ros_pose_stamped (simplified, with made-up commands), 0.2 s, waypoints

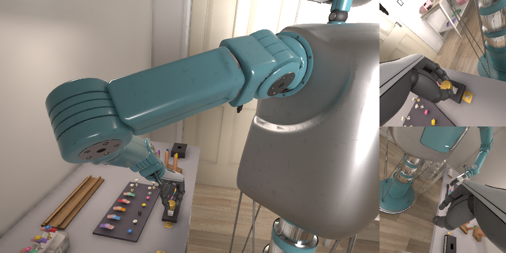R 423 -186 265, 0 0 -100, -51 86 0, 10, tips 15 29 124, 15 65 125, 6 43 74. L 269 263 58, 0 0 -100, -21 98 0, 19, tips 17 -30 124, 24 -63 125, 7 -64 125. Base. Camera -216 610 532, 73 -59 -35, -61 -79 7
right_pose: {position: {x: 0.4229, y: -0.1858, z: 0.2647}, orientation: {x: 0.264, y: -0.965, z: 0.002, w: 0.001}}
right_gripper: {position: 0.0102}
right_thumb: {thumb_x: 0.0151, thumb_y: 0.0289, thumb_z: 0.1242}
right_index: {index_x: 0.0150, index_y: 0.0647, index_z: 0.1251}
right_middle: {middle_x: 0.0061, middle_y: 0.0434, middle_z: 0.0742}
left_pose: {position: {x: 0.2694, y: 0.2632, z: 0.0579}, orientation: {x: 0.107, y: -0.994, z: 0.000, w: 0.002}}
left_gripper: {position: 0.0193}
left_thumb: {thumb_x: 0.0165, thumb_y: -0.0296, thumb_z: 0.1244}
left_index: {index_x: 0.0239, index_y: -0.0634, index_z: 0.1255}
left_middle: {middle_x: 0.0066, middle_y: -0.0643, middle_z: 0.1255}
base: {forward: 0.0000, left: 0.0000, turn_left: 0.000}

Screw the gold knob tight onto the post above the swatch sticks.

right_pose: {position: {x: 0.4232, y: -0.1857, z: 0.2646}, orientation: {x: 0.264, y: -0.965, z: 0.002, w: 0.001}}
right_thumb: {thumb_x: 0.0146, thumb_y: 0.0288, thumb_z: 0.1243}
right_index: {index_x: 0.0146, index_y: 0.0653, index_z: 0.1252}
right_middle: {middle_x: 0.0061, middle_y: 0.0434, middle_z: 0.0735}
left_pose: {position: {x: 0.2702, y: 0.2631, z: 0.0572}, orientation: {x: -0.091, y: -0.996, z: 0.000, w: 0.002}}
left_gripper: {position: 0.0043}
left_thumb: {thumb_x: 0.0152, thumb_y: -0.0415, thumb_z: 0.1211}
left_index: {index_x: 0.0229, index_y: -0.0581, index_z: 0.1240}
left_middle: {middle_x: 0.0064, middle_y: -0.0573, middle_z: 0.1225}
